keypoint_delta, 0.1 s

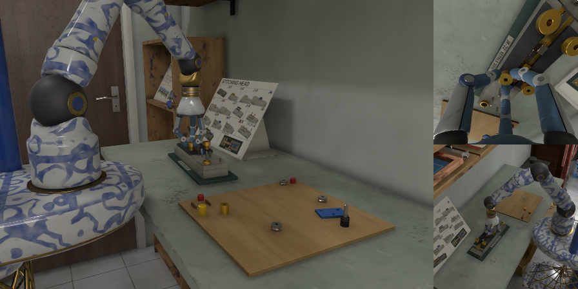R -86 262 1094, -2 100 -1, 91 2 42, 19, tips 0 -18 146, 16 8 146, -16 9 146. Base. Camera 351, 0 24 97, 100 1 0

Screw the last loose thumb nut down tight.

R500499500512501518489500482t500515492i482492489m519488488
